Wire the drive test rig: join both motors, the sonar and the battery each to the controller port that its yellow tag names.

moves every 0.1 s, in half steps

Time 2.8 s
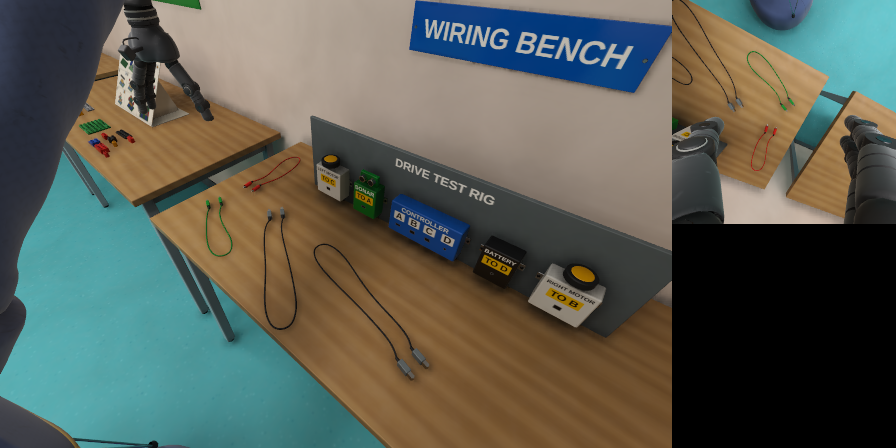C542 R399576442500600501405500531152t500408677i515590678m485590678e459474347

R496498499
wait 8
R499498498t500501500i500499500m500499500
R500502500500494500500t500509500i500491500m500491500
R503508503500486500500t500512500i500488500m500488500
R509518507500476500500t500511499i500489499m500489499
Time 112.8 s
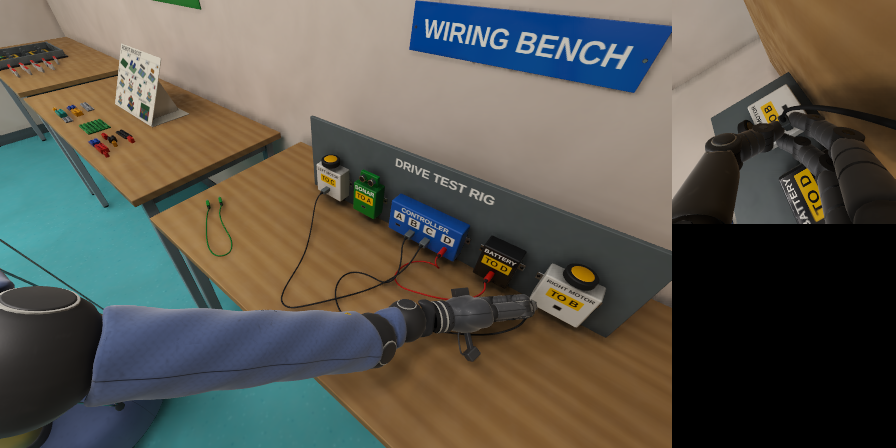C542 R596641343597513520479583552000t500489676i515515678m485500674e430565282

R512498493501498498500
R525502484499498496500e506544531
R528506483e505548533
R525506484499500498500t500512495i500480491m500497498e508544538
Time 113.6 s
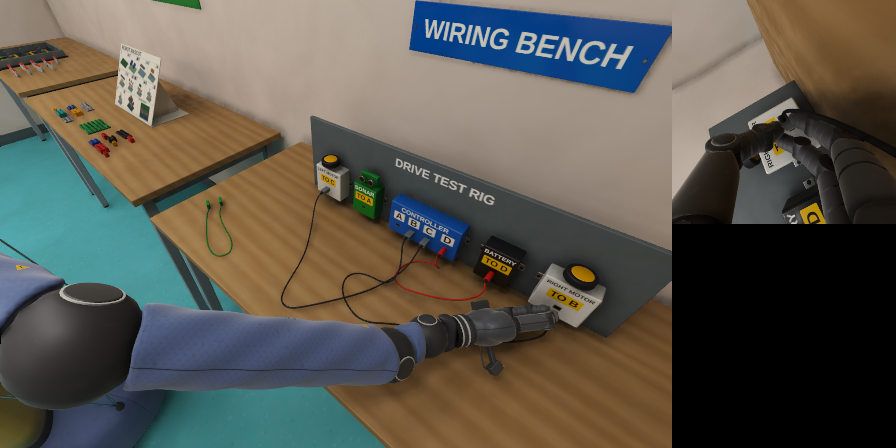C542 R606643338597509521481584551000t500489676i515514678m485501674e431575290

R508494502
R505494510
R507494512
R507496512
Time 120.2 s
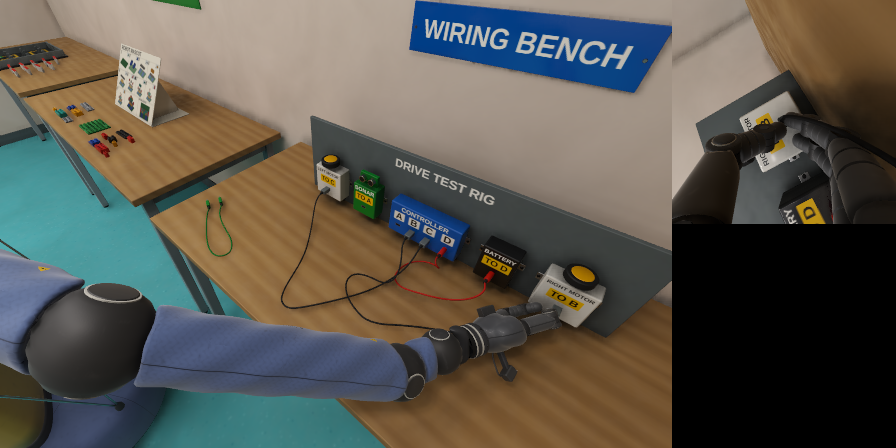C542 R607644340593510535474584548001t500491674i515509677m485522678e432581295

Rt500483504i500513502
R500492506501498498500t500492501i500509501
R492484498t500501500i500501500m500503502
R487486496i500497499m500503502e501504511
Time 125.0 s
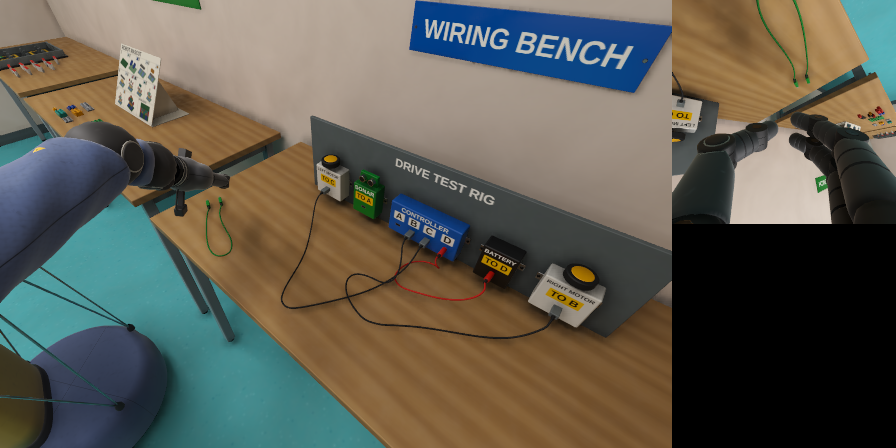C542 R418610414491563577401484501015t500481677i515518678m485518678e406549241

R465560577496490513500
R467564578496490513500
R469564579496492513500
R471566579497492512500
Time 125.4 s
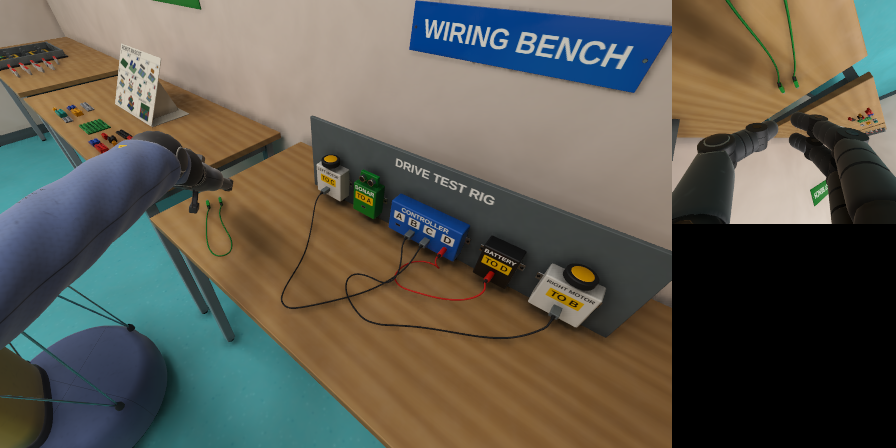C542 R410625432478564574404473495015t500481677i515518678m485518678e420549261

R473568578495492511500e551514596
R477564572495492511500e543514596
R482554563497494510500e534520578
R485538544498496506500e522518554
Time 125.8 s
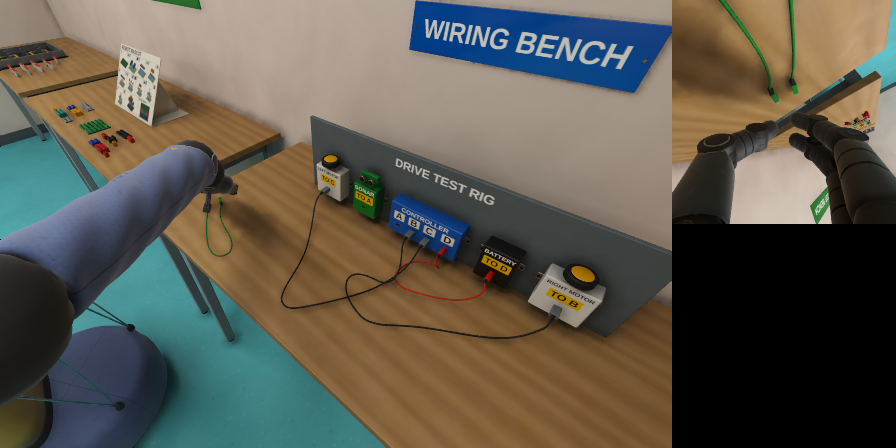C542 R406639448468564570407465490015t500481677i515518678m485518678e430553282

R490520526499498504500
R495506511
R497500503
hold
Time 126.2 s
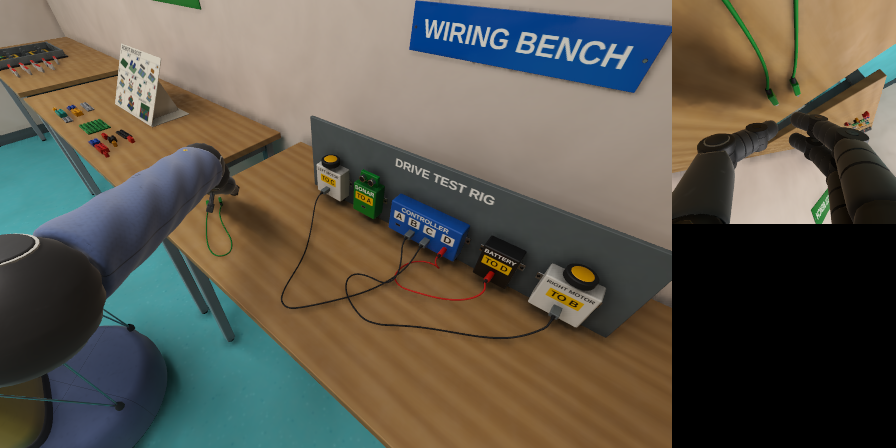C542 R404642451466564569408463489015t500481677i515518678m485518678e432554287

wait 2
R498498499
R500500500
hold
R498498499
hold
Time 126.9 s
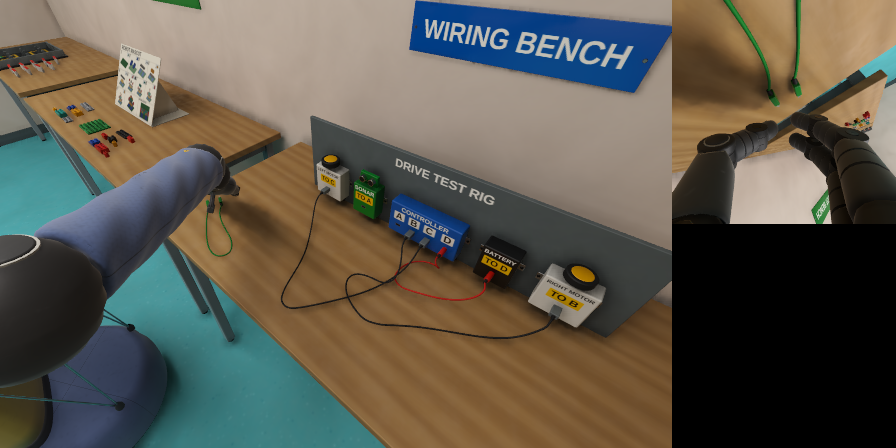C542 R405643451466564569408463489015t500481677i515518678m485518678e432554287

hold
R499512504
R500528508
R500534508
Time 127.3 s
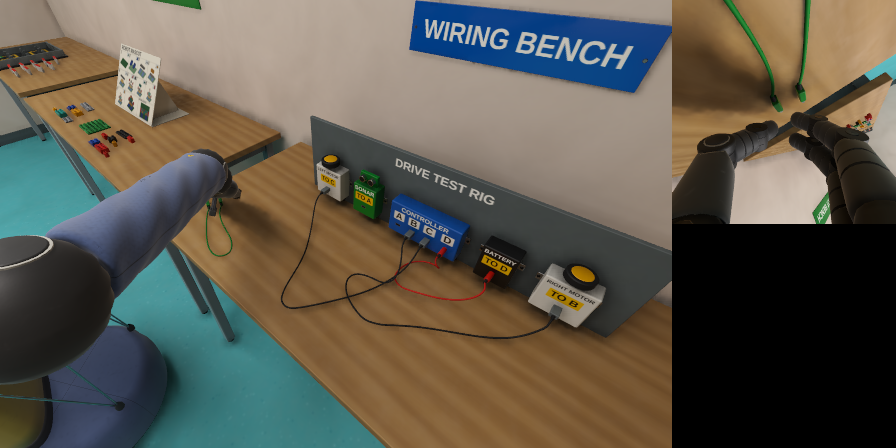C542 R405647452466564569408463489015t500481677i515518678m485518678e432556288

R500530506501500498500
R498526501
R498520499
R498518499
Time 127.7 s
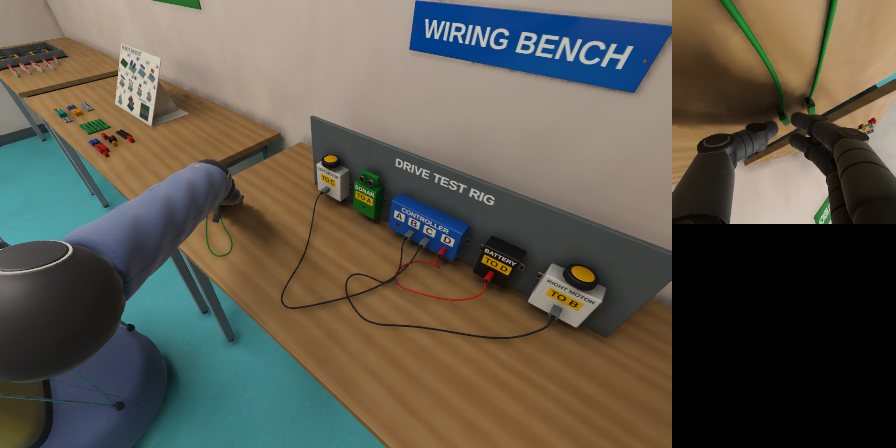C542 R405653453467564569407464489015t500481677i515518678m485518678e433559290

R496518501e502504507
R496510501
hold
Rt500497501
hold
Rt500502501i500496500m500496500
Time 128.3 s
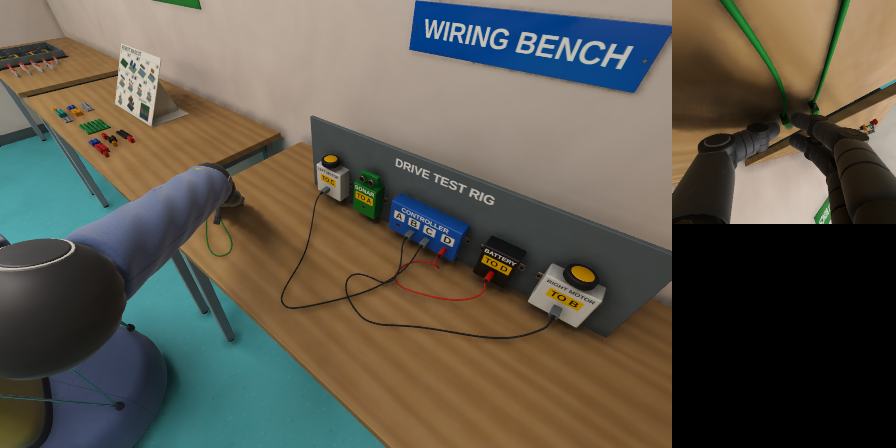C542 R406654453467564570407465489012t500483676i515518678m485518678e433559290

R494506498t500503501i500495500
Rt500503501i500495500m500496500
Rt500503501i500495500m500495500
Rt500504501i500495500
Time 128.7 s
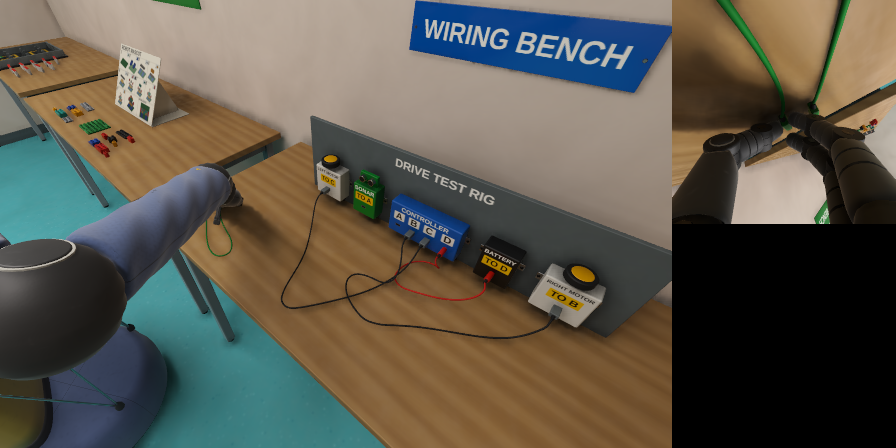C542 R406655453467564569407464489004t500488676i515514678m485513678e433559290

Rt500498500i500499499m500495500
Ri500500499m500495500
Rt500507497i500494497m500496498
Rt500519492i500484494m500489494
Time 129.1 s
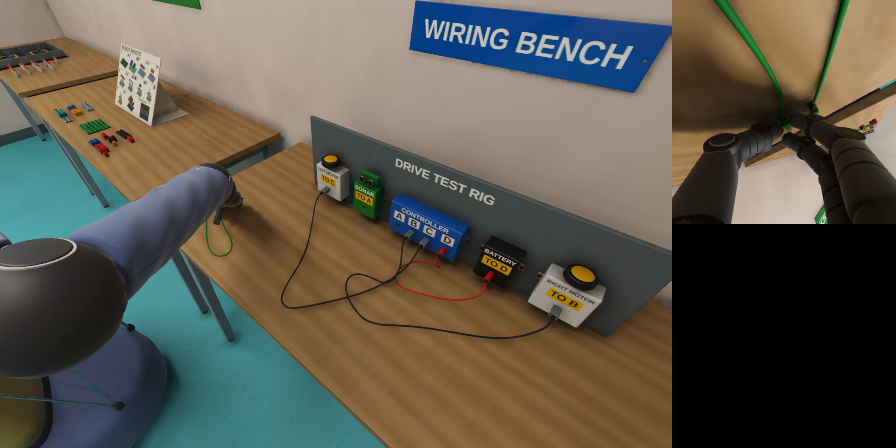C542 R405655453467564569407464489000t500488676i515514678m485508678e433559291

R496504499t500529485i500475490m500481490
Rt500529483i500472487m500481490
Rt500526484i500471487
Ri500470486m500485491
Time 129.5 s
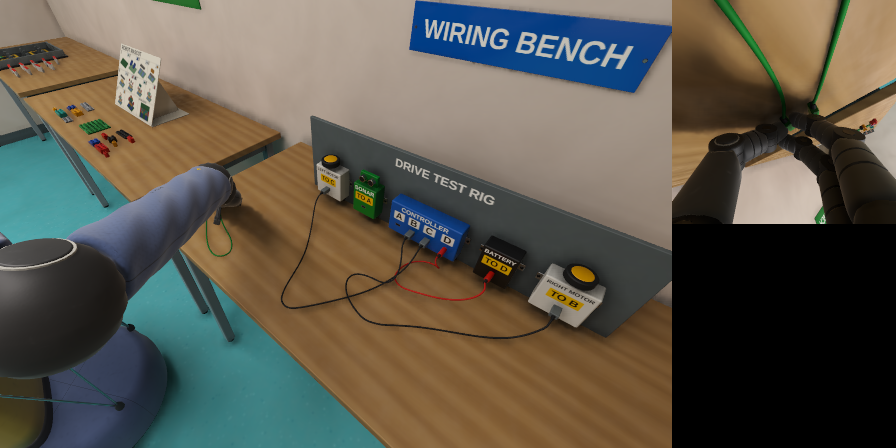C542 R406655453467564569408464489000t500494675i515515678m485502675e433559291

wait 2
R496498499
R496492499
R503478497501502498500
R512462495502506494500t500521488i500474488m500488494
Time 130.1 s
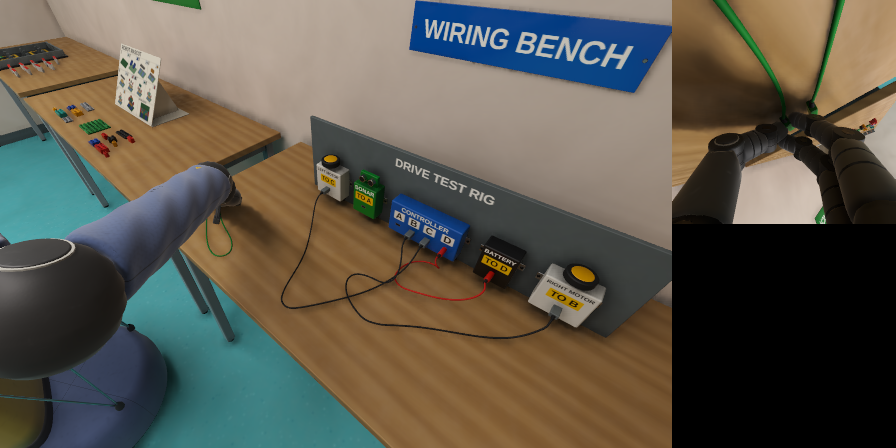C542 R406653452467564569407464490000t500494675i515514678m485502674e433558289

R526452489503510488500t500516492i500478491m500493496
R543448481506514485500t500511495i500482493m500497498
R560446473508518479500t500509496i500483494m500497499
R571446470509522476500i500483493e477484435
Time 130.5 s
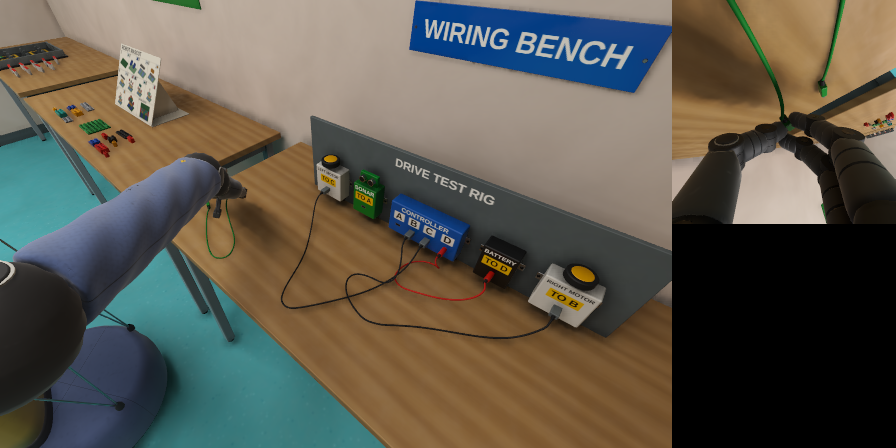C542 R414644449479564574404472497000t500493675i515515678m485504675e429555279

R575450470510524474500e474486438
R578454468508526471500t500514494i500481492m500494497
R580458467506526471500t500517491i500478490m500491495
R585464466504528470500t500520489i500476489m500489494
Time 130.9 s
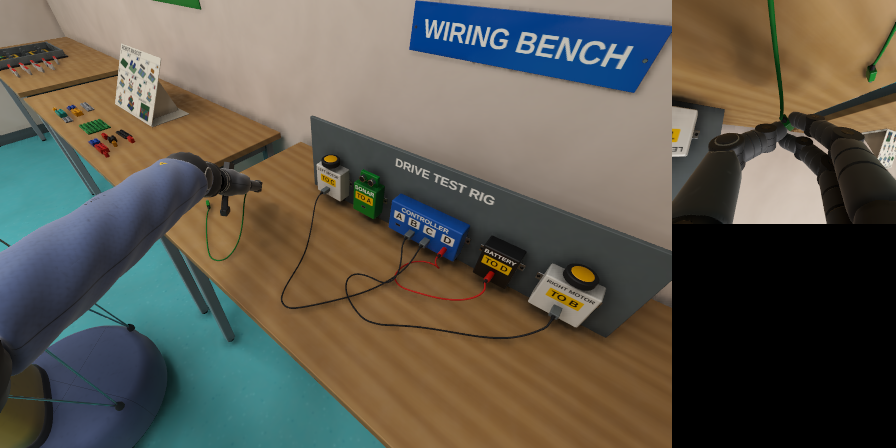C542 R435632441510560579401495516000t500493675i515515679m485503675e424553267

R584468468503528468500t500522487i500473487m500487493
R582472467503528468500t500525485i500471485m500485492e485502473
R584478468501528469500t500526485i500470485e493502481
R587484467499528468500i500469485m500485492e493508490
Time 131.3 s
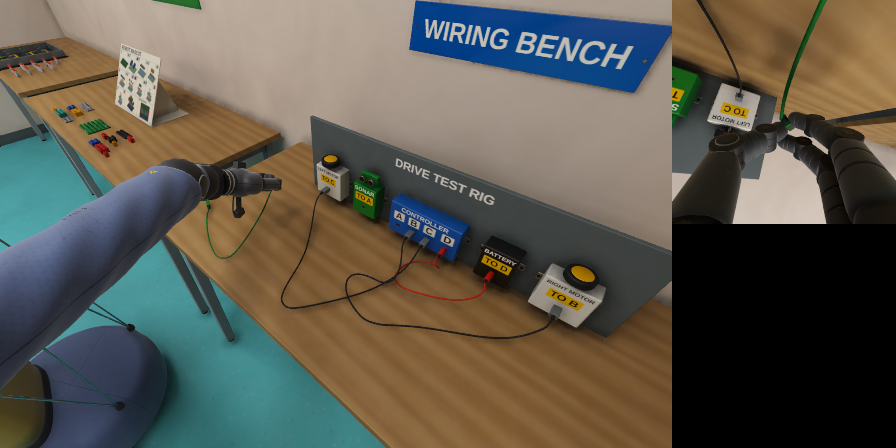C542 R455626434539553575408517536000t500494675i515514678m485502674e421553261

R584492468497528468500e501512496
R584496468497528468500
R585500470495528467500
R585506470493530467500
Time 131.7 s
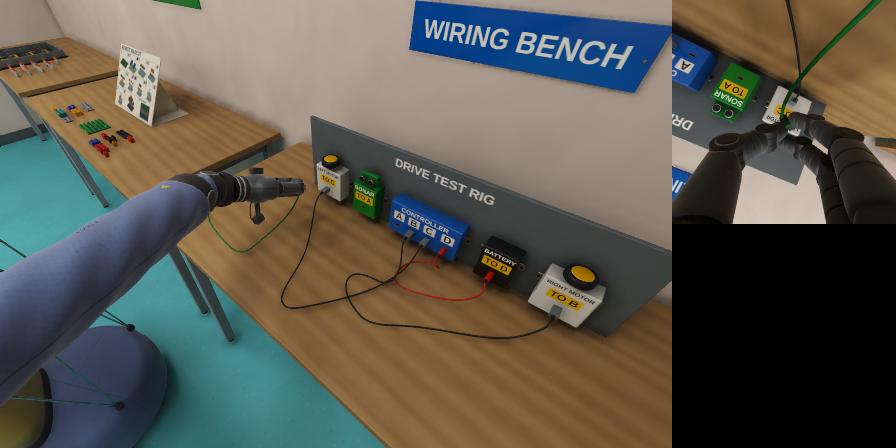C542 R475625426565543563424538552000t500494675i515514678m485502674e421556262

R585512470490528468500e516518532
R586518469490528470500e521518542
R585524470488528469500e525522551
R585530470486528469500e528526562
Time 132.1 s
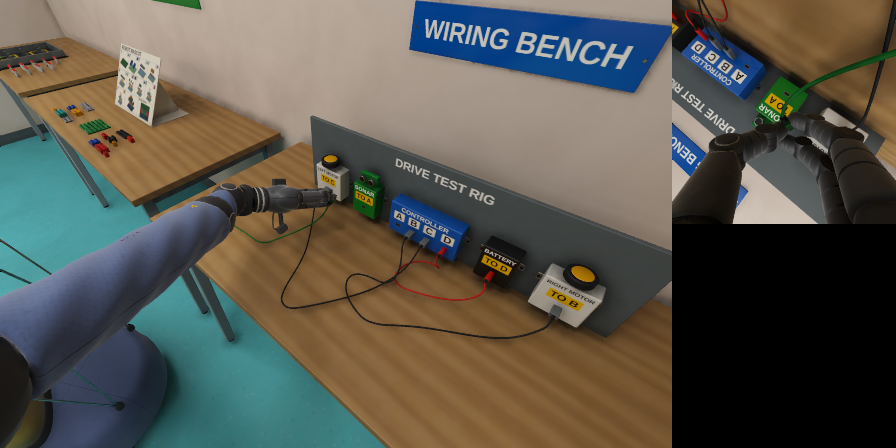C542 R495629419584531545446557562000t500494675i515514679m485502674e425560270

R585534470485528471500e533526574
R585536472485528473500i500469484e533520587
R574534475486526475500e534516593
R562532480488522478500
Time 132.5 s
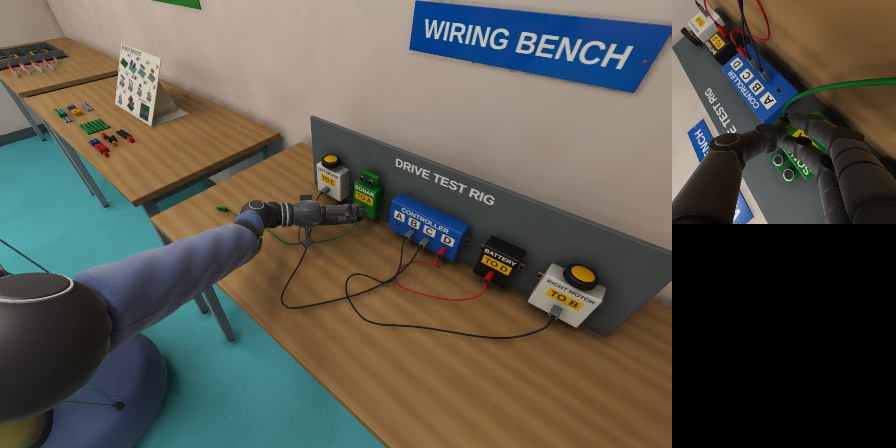C542 R512636412595519526468570563000t500494675i515514678m485502674e431563286

R543522487490514485500
R525512493493510490500e509522540
R509504496t500523487i500470485m500486493e505522520
Ri500469484m500486492e498514506
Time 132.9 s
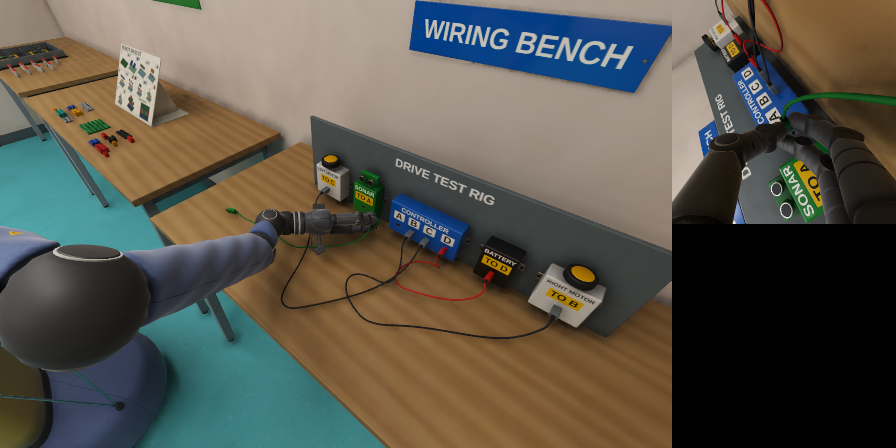C542 R521641409598511516482577561000t500494675i515514678m485502674e434566295

Rt500519490i500473487m500489495
Rt500514494i500477490m500494497
Rt500509497i500481492m500498499
Rt500509496
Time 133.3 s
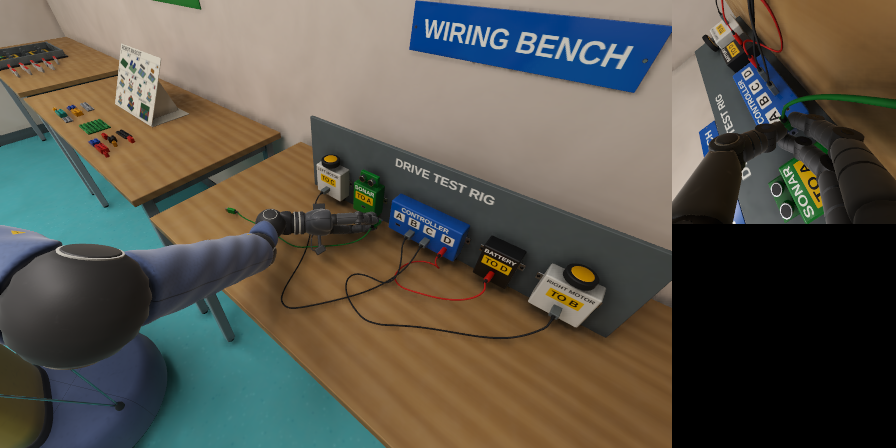C542 R521641409598511516482577561000t500492676i515514679m485502675e434566296

R496496501
hold
hold
hold
R510500493500498500500
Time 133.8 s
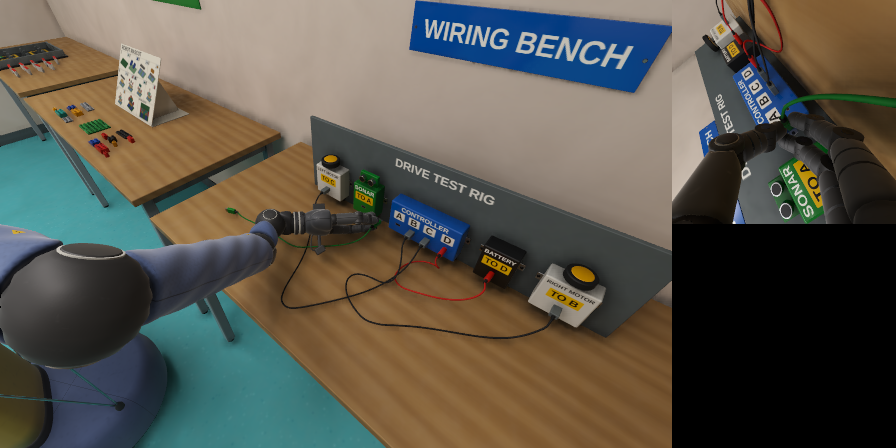C542 R522641409598511516482577561000t500492676i515514679m485503675e434566296

R524504482498496499500
R527504479498494499500t500512494i500480491m500495497
R524502482500494500500t500510495i500482492m500497498
R518502487500496500500
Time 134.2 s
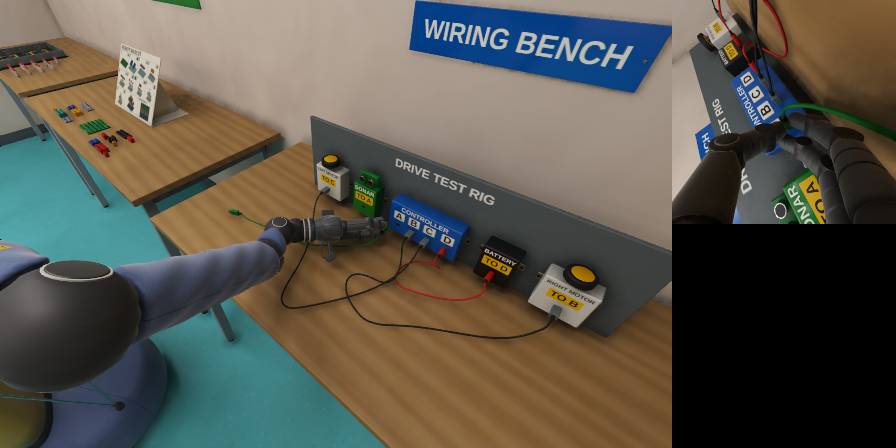C542 R528642405598511519480577560000t500492676i515514678m485503675e433567291

R515502490498496499500
R512500493
R509498496500498500500e502500501
R509496505
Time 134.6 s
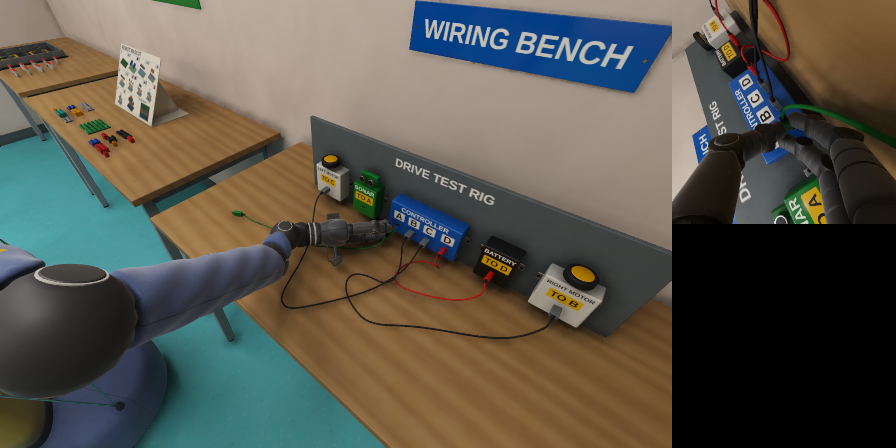C542 R531643404597510521479578559000t500492676i515514678m485503675e432567290

R509496513
R508498515
R509496513
R509494513
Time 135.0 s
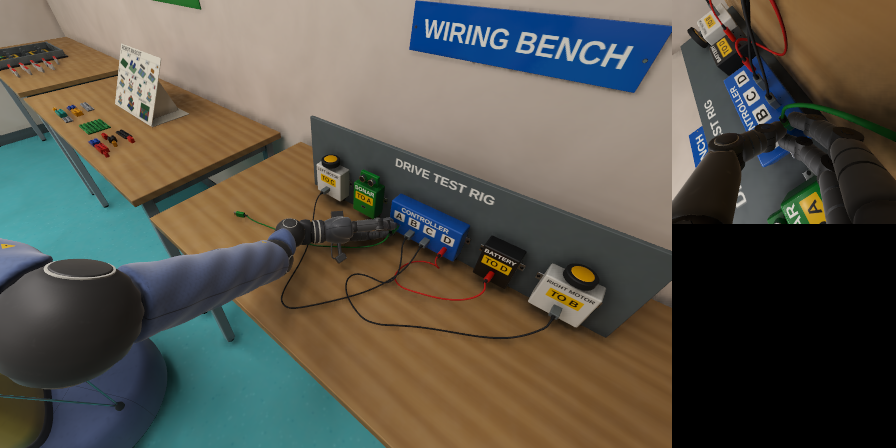C542 R534643407597511521479578559000t500492676i515514678m485503675e433567292

R508494515t500512495i500480491m500495498
R507494512t500515493i500478490m500493497
Rt500518491i500476488m500491495
Rt500521489i500474487m500489494
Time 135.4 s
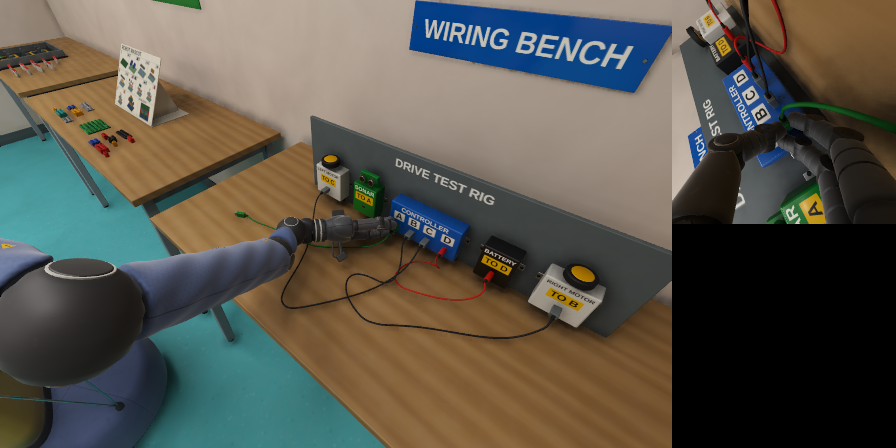C542 R534643407597511521479578559000t500492675i515513678m485502674e433568292

Rt500524487i500472486m500487493
Rt500519490i500477489m500490494
R501496504t500507497i500492497m500497498
R496496499t500499500i500501500m500501500
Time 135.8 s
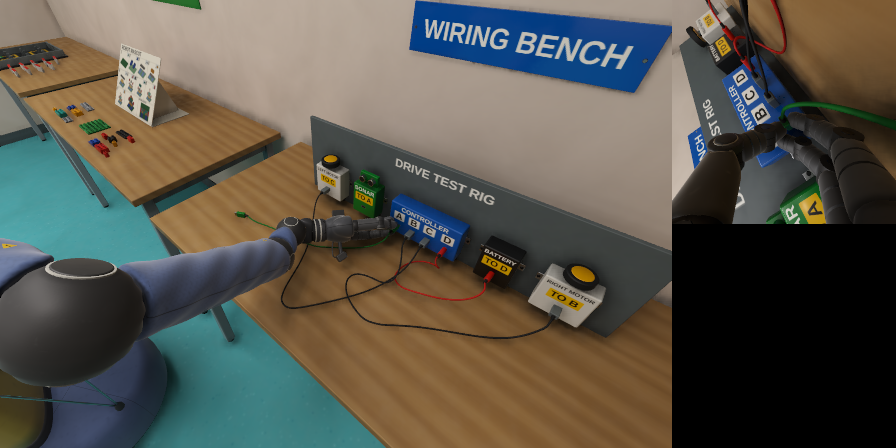C542 R534643407597511521479578559000t500492676i515514678m485502674e433568293

R496494499t500498500i500502500m500503500
R496494499501498498500t500497500i500503500m500504500
R490496493501492498500t500496500i500503499m500505500
R483496487500488500500t500492501i500505500m500510503e490506468
